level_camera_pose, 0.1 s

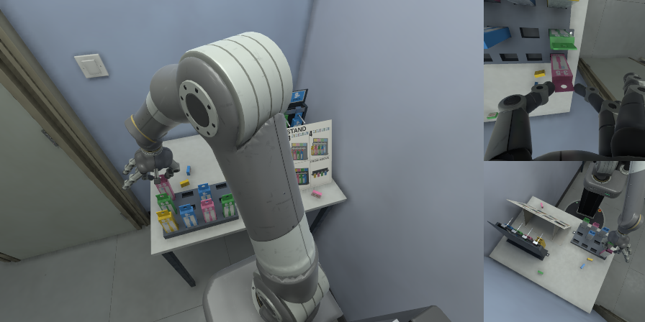R -308 620 468, -22 96 15, -94 -17 -28, 35, tips 0 -30 176, 30 111 168, 0 28 178, -30 110 168. Base. Head -23 49. Camera 819, 0 75 66, 100 0 0
R423655367478596515406483472035t500500500i500500500m500500500r500500500 B500500500 E500500

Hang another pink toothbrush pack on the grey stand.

R424648368478596515406483472020t500503499i500499501m500495499r500498501 E501500
